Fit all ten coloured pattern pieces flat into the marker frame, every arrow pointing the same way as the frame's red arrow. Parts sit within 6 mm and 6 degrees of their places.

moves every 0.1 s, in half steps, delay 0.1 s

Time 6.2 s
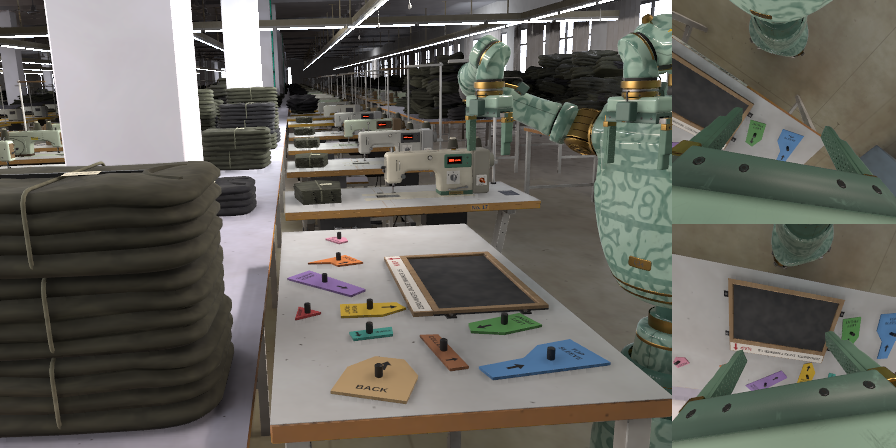C513 R589546618500600500544500410110e598510686 L646547552501600499545499411110e691492496

hold
R502500501 B501500499
B504500496
B507499493
R498500499 B511498489
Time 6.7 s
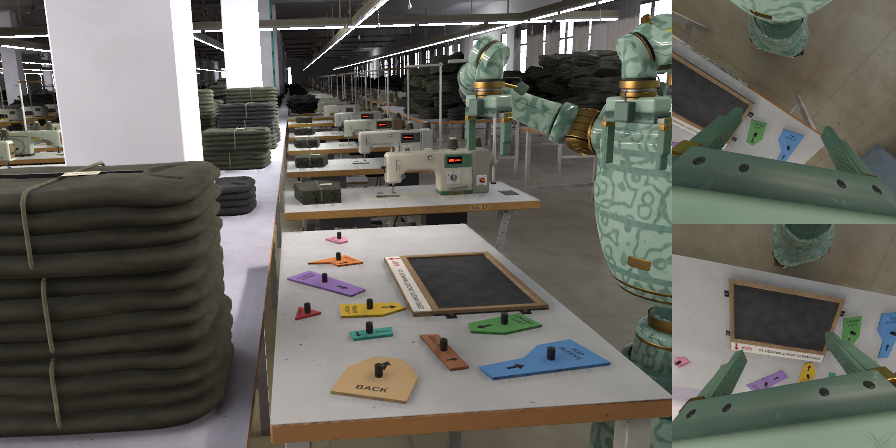C513 R588546618500600500544500410110e597510687 L645547552501600499545499410110e690492496

B514498485
B517498482
L502498501 B520497480
B522496478
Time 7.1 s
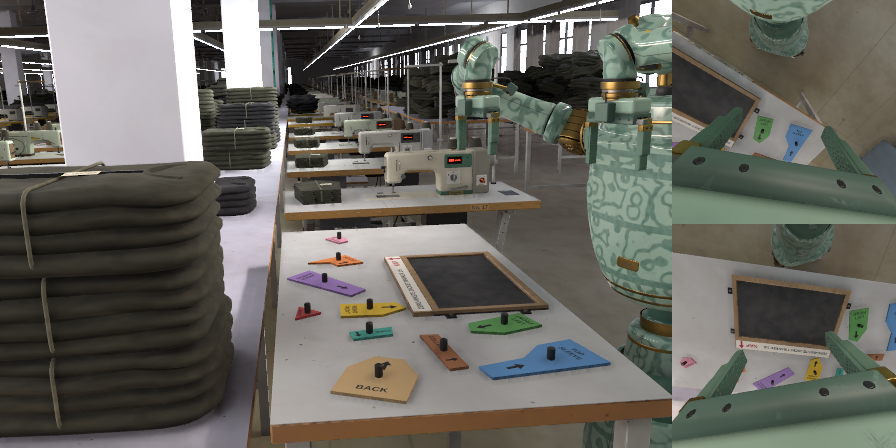C513 R581546623500600500538500408110e594510691 L634547553501600499539499408110e675492495

B524496476
B525496475
B525496474
B526496474
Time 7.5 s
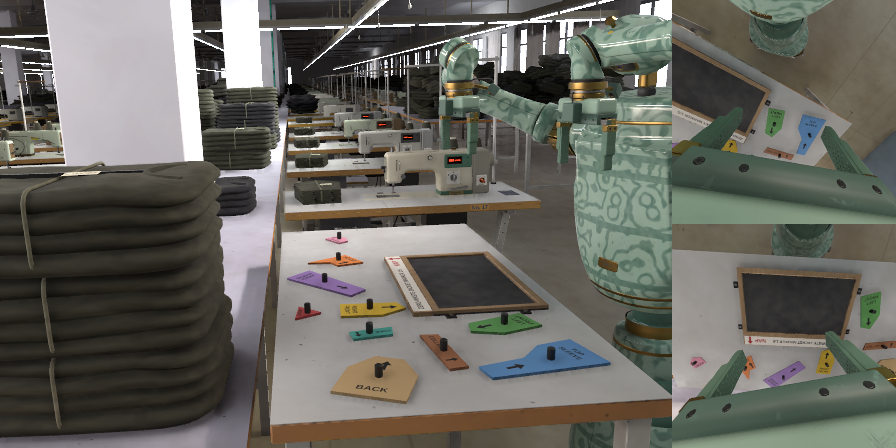C513 R572546628500600500532500405110e590510695 L621547556501600499533499406110e660492495

B526497474
B524497476
B522496477
B521496479
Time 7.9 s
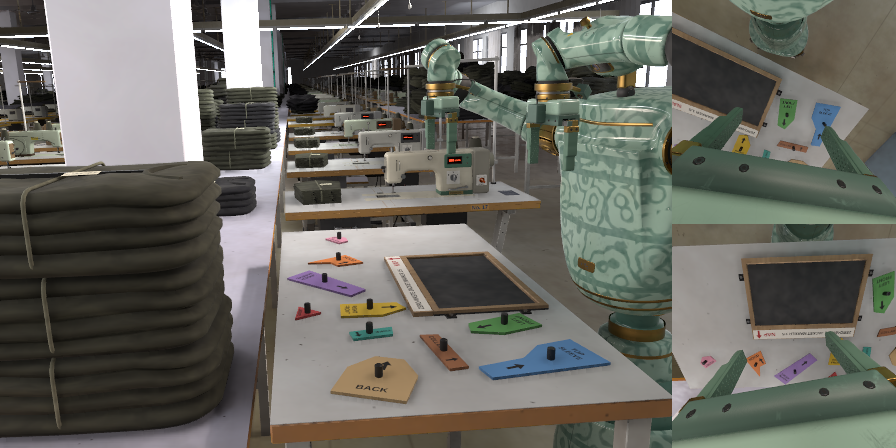C513 R563546635500600500525500403110e586510700 L605547559501600499526499403110e640492495

B519497481
B516498484
B513499487
B509499490
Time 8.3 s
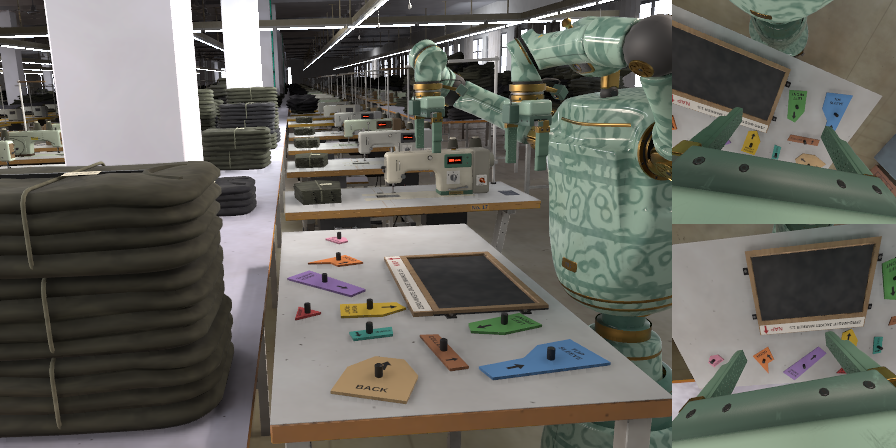C513 R557546641500600500519500402110e584510705 L595547563501600499520499402110e625492497

B506499494
hold
hold
hold
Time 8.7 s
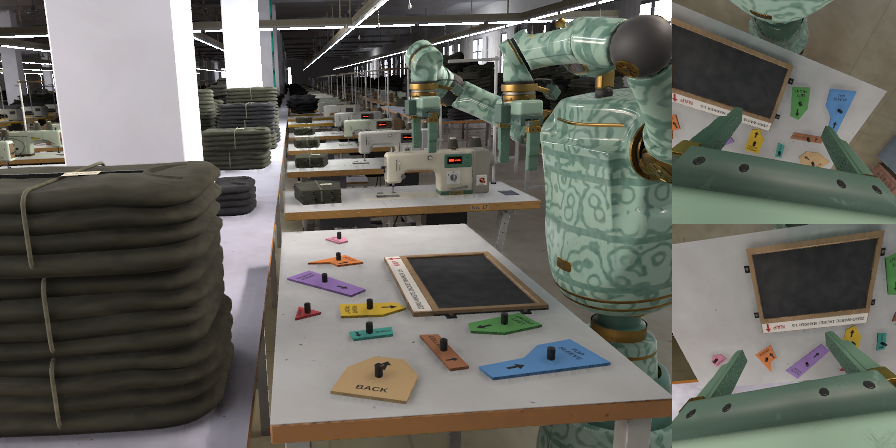C513 R555546643500600500518500402110e583510706 L592547564501600499519499402110e620492498

R502498500
L500500500
hold
hold
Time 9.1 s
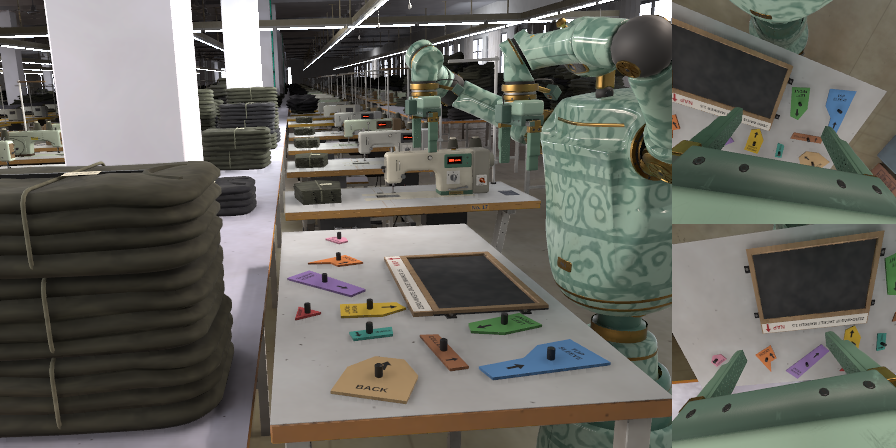C513 R555546643500600500518500402110e583510706 L592547564500600499519499402110e620492498

hold
R494506497500508498460 L501506494500504500460
R485516495501518496460 L501516484500508498460
R471532489501534492460 L499532467501512494460
R456548483500550490460 L498548453501520492460
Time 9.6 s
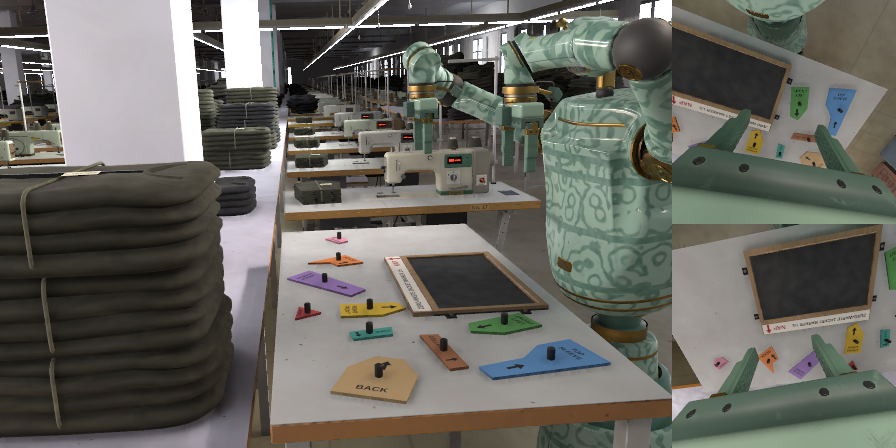C513 R554548643502600501511500401070e581511705 L592549562501600499516499401074e620494496

R439564478496568487478 L496564437500528490462
R427576474495582483500 L496576426500532488500
R422582469491590482500 L497580420500534488500
R418584466488592484500 L498582416498536488500
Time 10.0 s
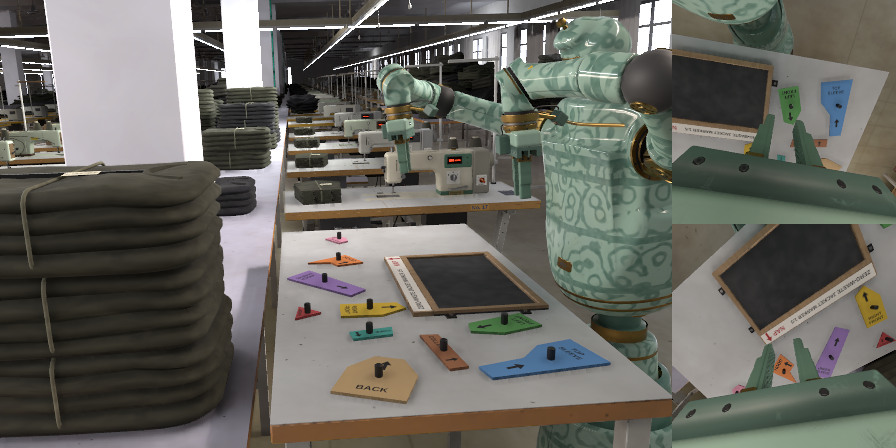C513 R541562638512599496462500407027e574520699 L592563549509600499496500400027e620508486

R416584466486592488500 L498584416496536487500
R414586466483592491500 L496584416494536487500
R410586467481594493500 L496584414494536489500
R408584467478594496500 L496584414494536489500
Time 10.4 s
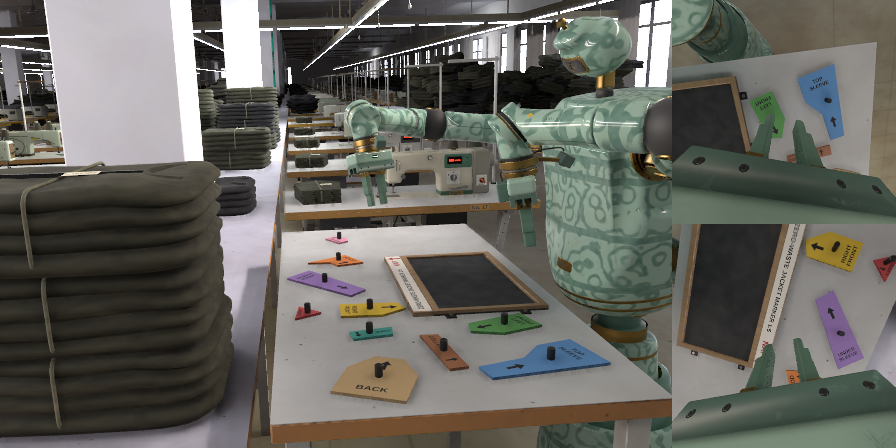C513 R523581631513596477411501454027e568536692 L591582530519598494468500405027e625524477

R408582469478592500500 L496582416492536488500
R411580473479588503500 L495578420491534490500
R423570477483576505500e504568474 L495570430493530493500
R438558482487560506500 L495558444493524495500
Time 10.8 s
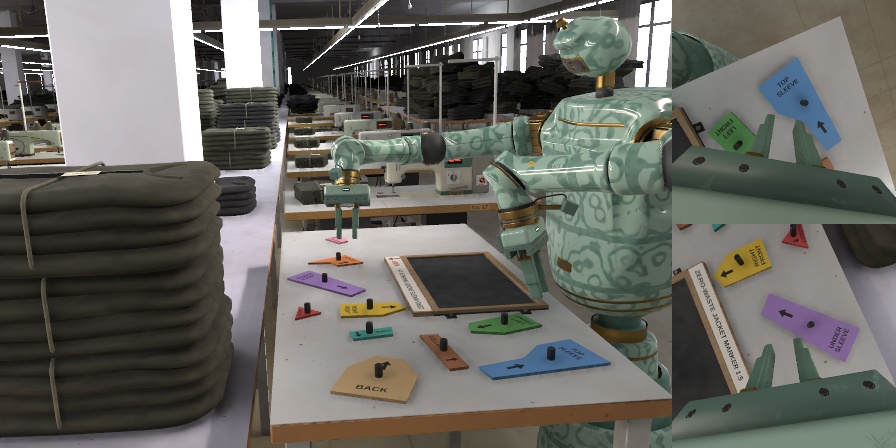C513 R503600624492591460402501521027e567552686 L590600512525595484444501417027e629536473

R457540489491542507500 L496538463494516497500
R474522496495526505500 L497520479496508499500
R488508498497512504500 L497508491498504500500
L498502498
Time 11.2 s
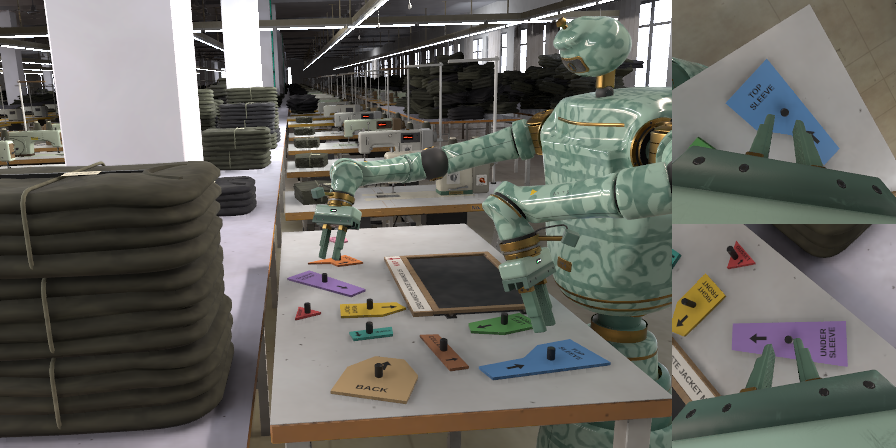C513 R493610622476588460415501553027e568561682 L590610503526594477433500425027e631541472

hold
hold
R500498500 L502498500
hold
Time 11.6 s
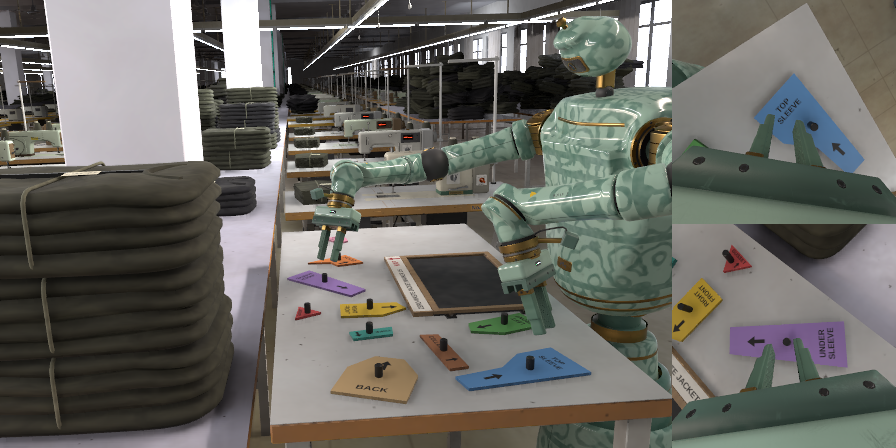C513 R492610621474588460416500554027e568561682 L590610502526594477433500426027e630541472

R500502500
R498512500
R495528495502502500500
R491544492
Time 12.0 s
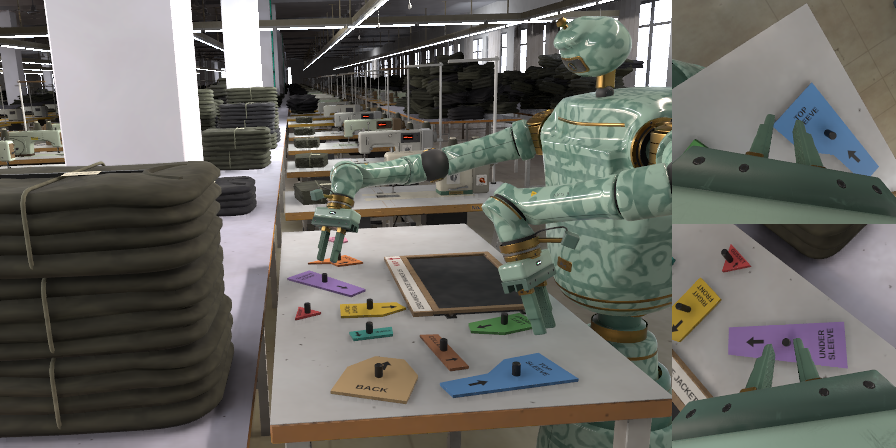C513 R492611621474588460416500554027e568561681 L590610502526594477433500426027e631541472

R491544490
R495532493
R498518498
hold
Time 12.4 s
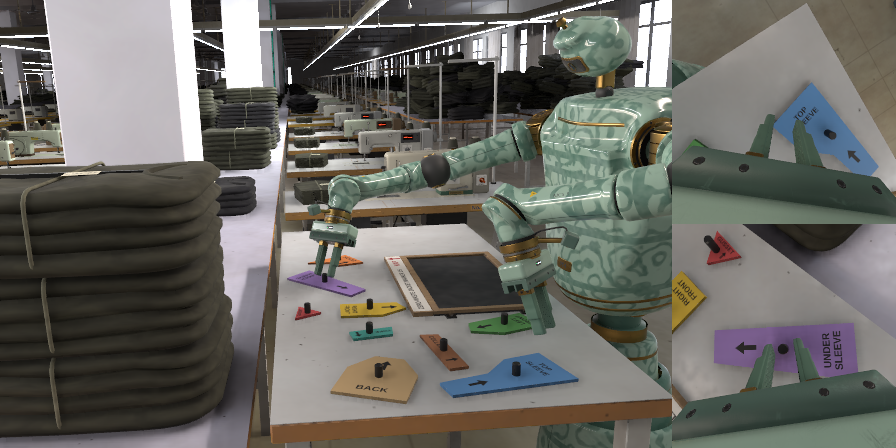C513 R490620620474588461416500554027e567565676 L590610502526594477433500426027e631541472

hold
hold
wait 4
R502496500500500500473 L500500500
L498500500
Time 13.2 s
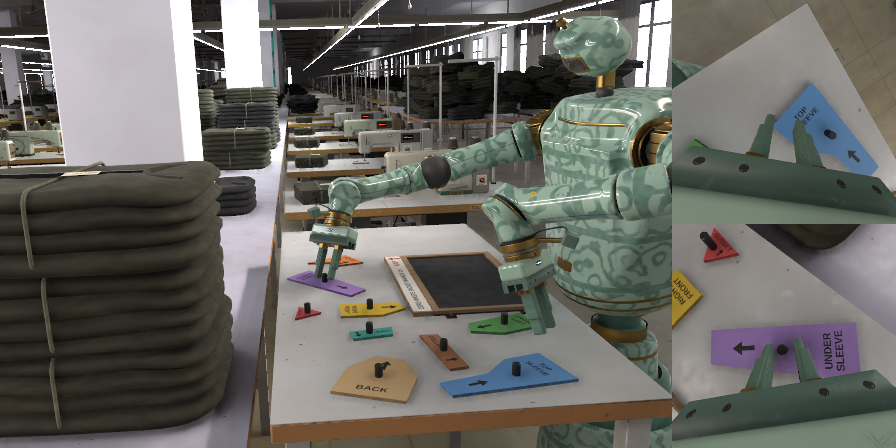C513 R490621620474588461416499554019e568565676 L590610502526594477433500426027e631541472

R500488500 L496500499500498500500
R502474500 L494500497498496500500
R506454501500504500500 L495500495498496498500
R513440506500510500500 L493498495498496498500
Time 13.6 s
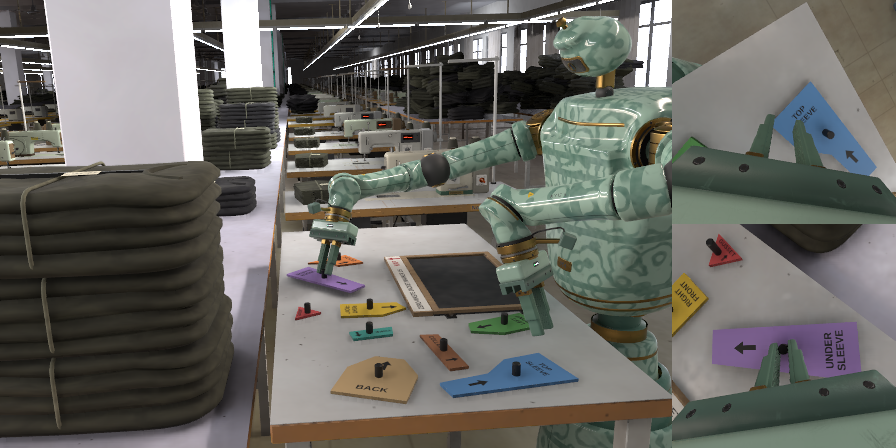C513 R490617620474588461416500555012e567564677 L588610502527593477434500425027e630541472

R530448515500524500500 L493498495496496497500
R549464522500538500500 L493500495496496497500
R570482532500556498500 L491500494498496498500
R587496541501572496500 L491500494498494498500
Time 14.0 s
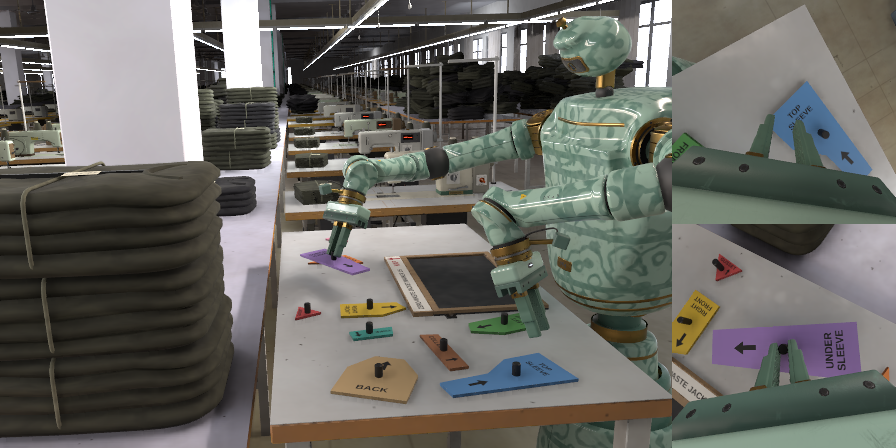C513 R498607623464588468431498573012e570561688 L586611501530592476437500422027e627541473

R598502547500580498500 L491500494498494498500
R605502550500584498500 L491500492496496497500
R609502551500588498500e507470530 L491500492496496497500
R609502551500588498500e488430512 L491500494498496498500
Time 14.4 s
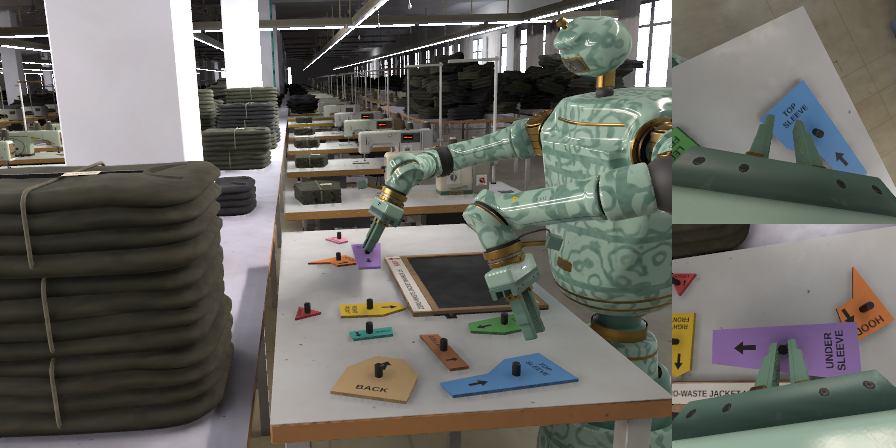C513 R523607635452587498495500600012e576559703 L584611499533591475440500420027e624541475

R611502553501588496500e480412497 L491500494498494498500
R612502555503588496500e478422484 L493500495498494498500
R614500556503588496500e480438474 L493500495498496498500
R615500554502588498500e483448471 L491500492496496497500
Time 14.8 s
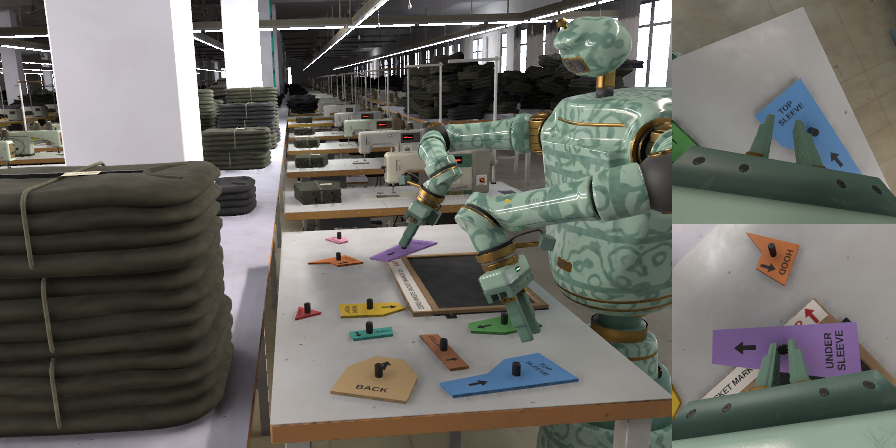C513 R545607644458588524551501586012e573545702 L582611498536590476443500418027e623541476

R611498549502584498500e488458476 L491500492496496497500
R604500544503578496500e492470485 L491502494498496498500
R586506534503564496500e496488489 L492500497498496498500
R563516525502548498500 L493500495498494498500
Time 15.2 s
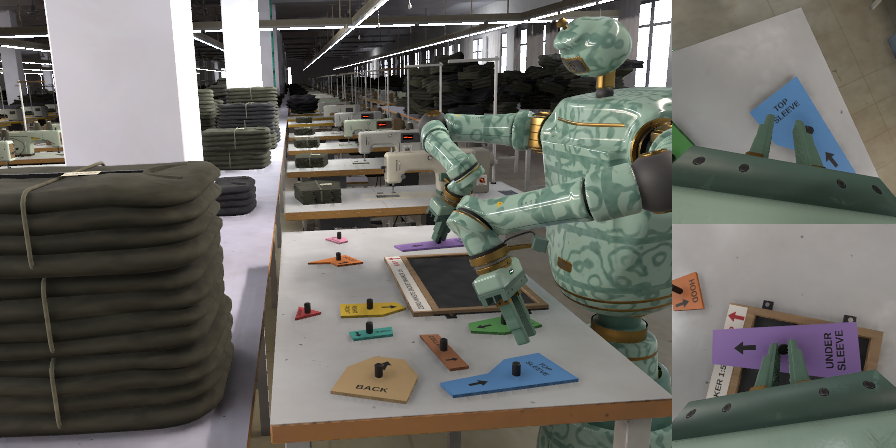C513 R568607654479588543591501542012e571536698 L580611496539589475446500416027e620541478

R540528515502530498500 L493500495498496498500
R521534508500516498500 L494500497498498498500
R508528501 L496500497
R502518500 L498500498500498500500
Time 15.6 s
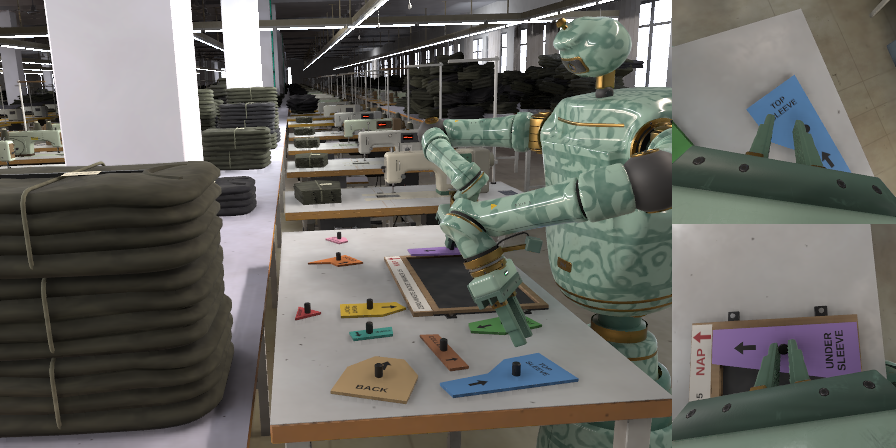C513 R576613657489587548597500523012e571541698 L578611495541588475448500414027e618541479

hold
hold
hold
R500504500
R498506502502500502500
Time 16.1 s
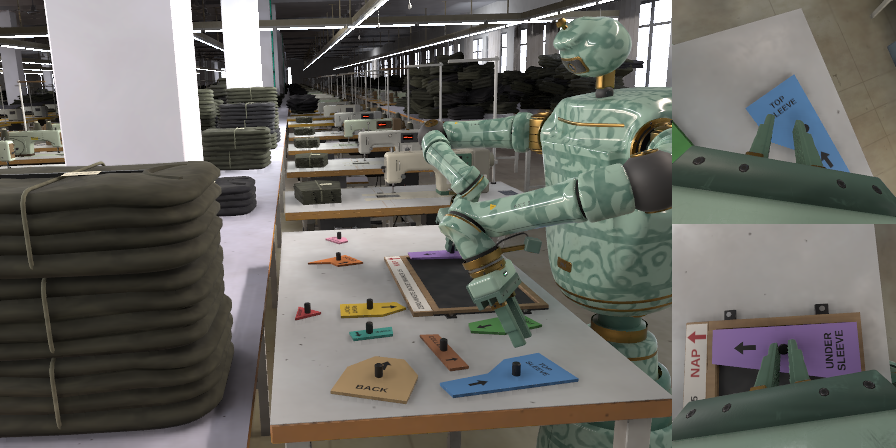C513 R576615657489587547597500523012e571543698 L578612495541588476449500414027e618541479

R498508502
R498508502
R500508500
R500510500
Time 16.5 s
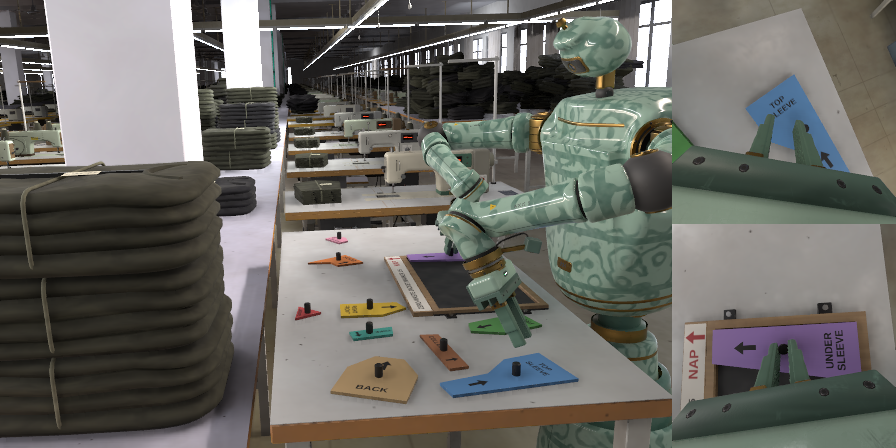C513 R575617657488587548597501523012e570544697 L578612495541588476449500414027e618541479

R500510500
R500506502
hold
R500500500
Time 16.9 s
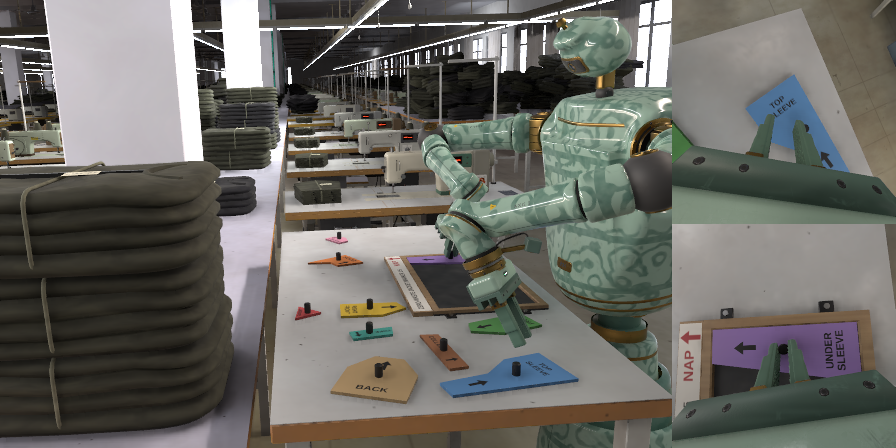C513 R575619657488587548597500523012e570545697 L578612495541588476449500414027e618541479

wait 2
R502500500500500500515 L500498500
L498498500
R500490500 L496498497
R500480500 L495500495
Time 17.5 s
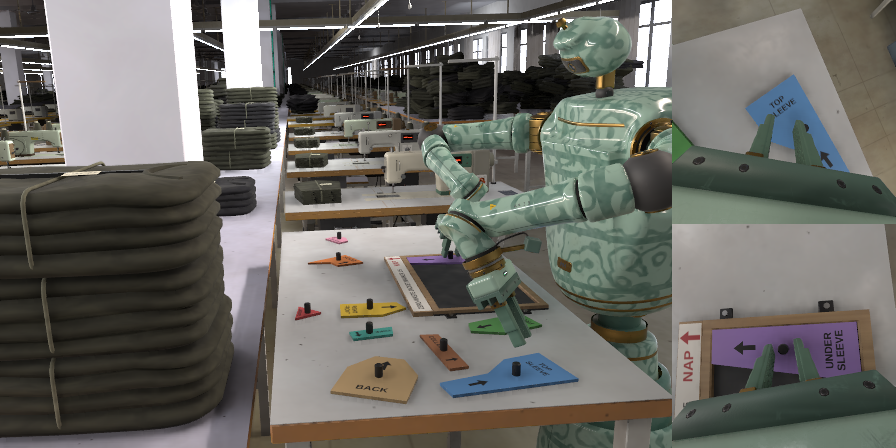C513 R575619657488587548597501523027e570545697 L578611495541588475449500414027e618541479

R496464499500498500500 L493500495
R488454498498494500500 L493498495
R467456490494484499500 L491498492
R448468485490474496500 L491498492500500498500
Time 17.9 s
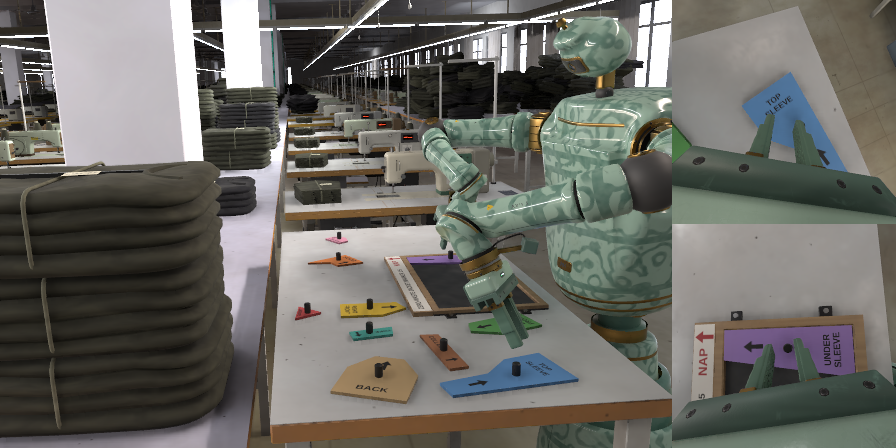C513 R574612657487587547597501525027e571540699 L576611494541588476449500414027e617541480

R425480477487464494500 L491498492
R405488472485456493500 L491500492
R396490469483450491500 L491500492
R390492466482446489500 L491498492
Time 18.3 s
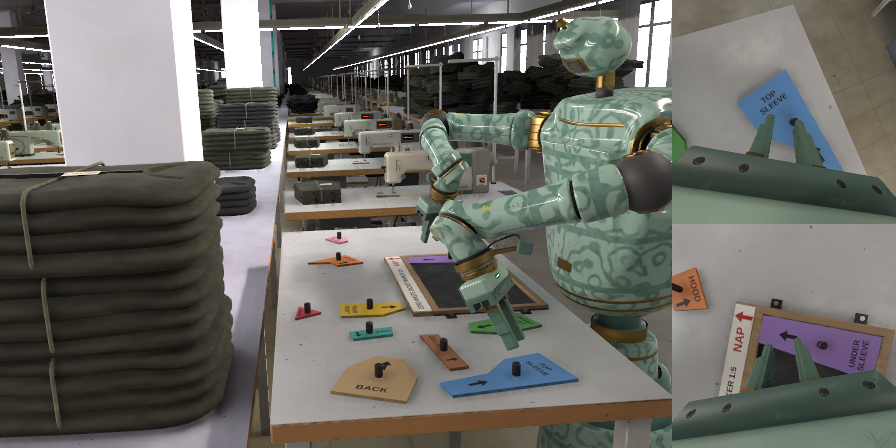C513 R557607652481592534587500549027e573536702 L574611492542587476449501414027e616542481

R390492466482446487500 L491498494
R396492469484448487500 L491500494
R412492471488454488500 L493500493
R431492476491464490500 L495498493
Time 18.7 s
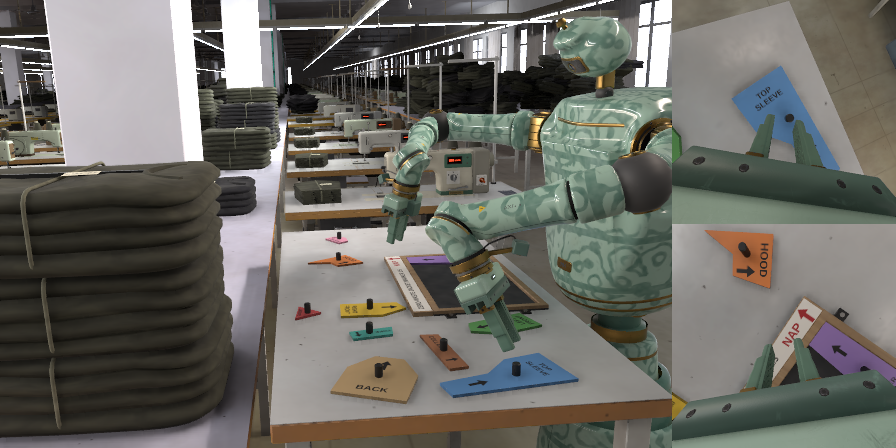C513 R533605646482597515561500579027e573536701 L572611490542587476449501414027e614542482

R454494484495476493500 L496498497
R473498491496484497500 L498500498
R488500496498492500500
L502498500
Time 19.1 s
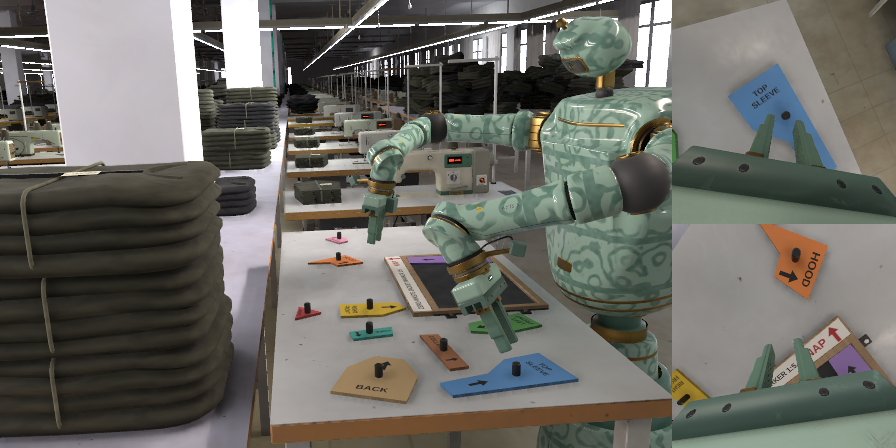C513 R522604642486599507543500590027e570536696 L571611489542587476449501414027e614542482

Re500490498
hold
R500498500
L500502500
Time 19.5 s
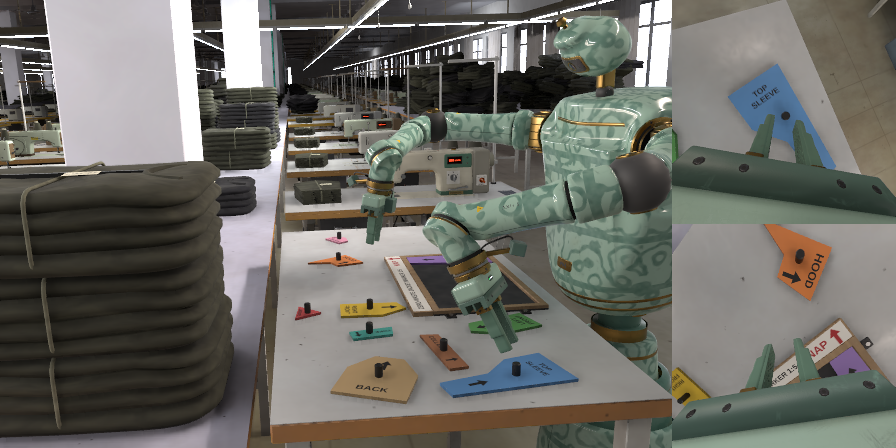C513 R522604642486599507542500591027e570535696 L571611489542587476449501414027e614542482

L502506498
L507514497498502500500
L513526494
L515536492
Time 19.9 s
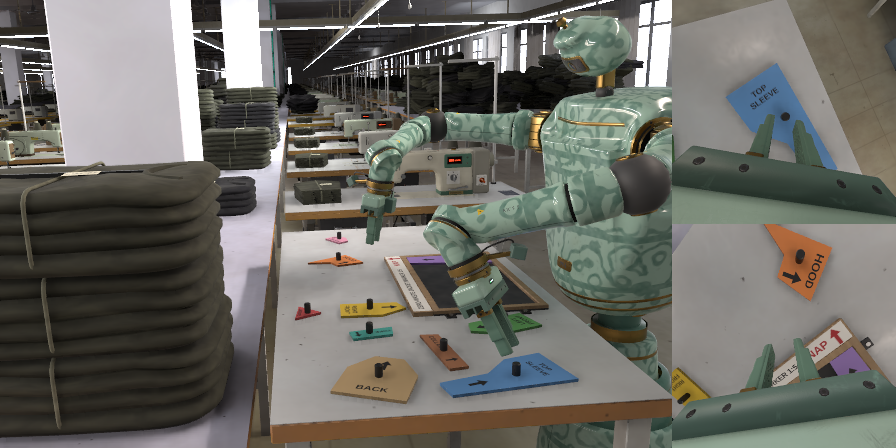C513 R522604642486599507542500591027e570535696 L571613489542587475448500414027e614543482

L513532492
L509520495
hold
hold
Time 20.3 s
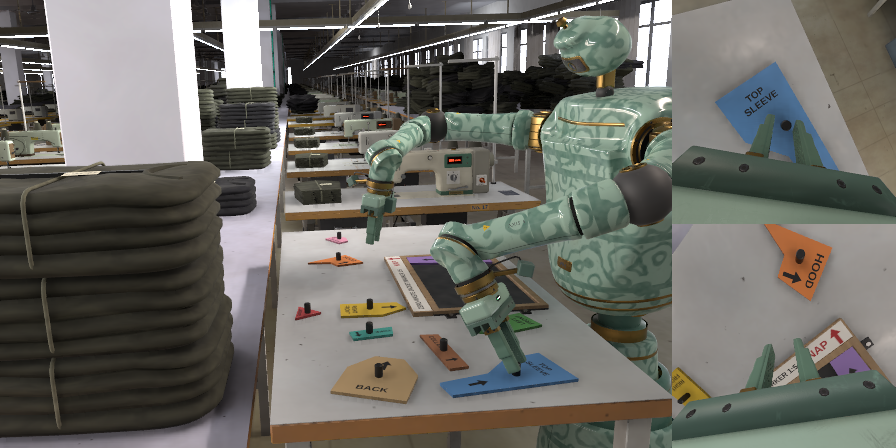C513 R522604642486599507542500591027e570535696 L574620487542587475448500414027e616547481

L500500500
hold
L500500500500500500473
hold
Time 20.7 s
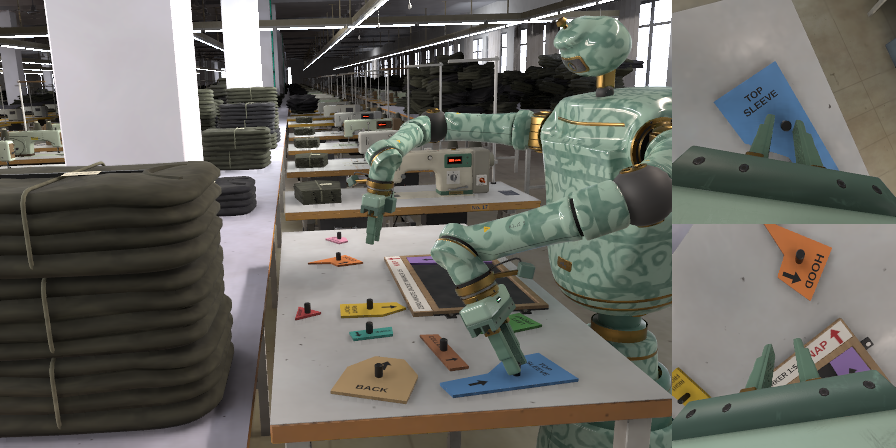C513 R522604642486599507542500591027e570535696 L574620487542587475448500414027e616547481

L502498502
hold
L502496500
L500488500
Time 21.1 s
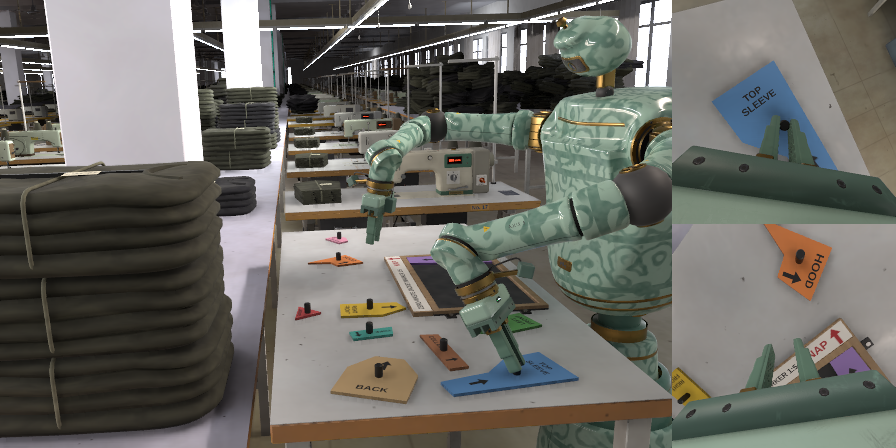C513 R522604642486599507542500591027e570535696 L574620487542587475448500414013e616547481

L500474500
L501454506500504500500
L502442514500510500500
L500448535498524500500
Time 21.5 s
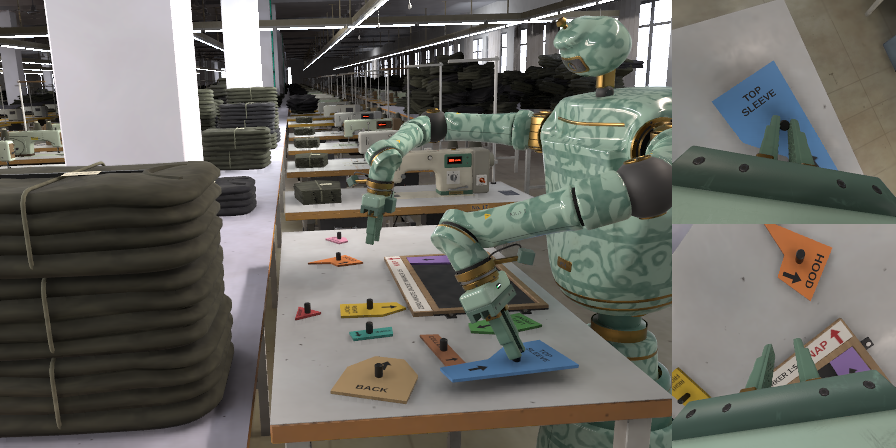C513 R522604642486599507542500591027e570535696 L574613488541587474446500416013e616544480

L499462557498540498500
L496480585500558498500e477498516
L495494605502572500500
L493500616500580500500
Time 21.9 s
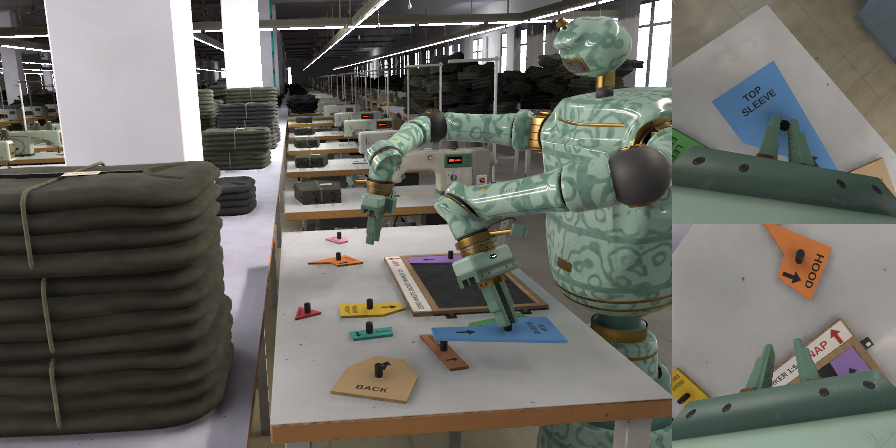C513 R522605642486599507542500591027e570535696 L573606503529587460420500440013e614540482

L491498626500584500500
L492500633502588500500e448520558
L492500633502588500500e451530561
L492500634502588500500e455536565
